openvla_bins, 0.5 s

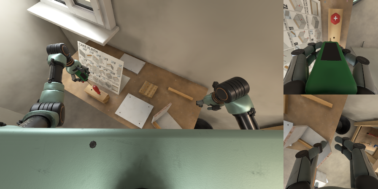R 335 60 616, 14 32 94, 98 8 -17, 21, tips 0 -20 145, 12 18 147, -12 18 147. L -390 -116 787, 7 40 91, -51 80 -31, 35, tips 0 26 145, 12 -27 146, -12 -26 146. Base. Camera 908, 0 -42 -91

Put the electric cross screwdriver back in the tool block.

128 128 128 128 128 128 41 128 128 128 128 128 128 128 128 128 121 141 136 121 120 130 41 128 128 128 128 128 128 128 128 128 128 128 128
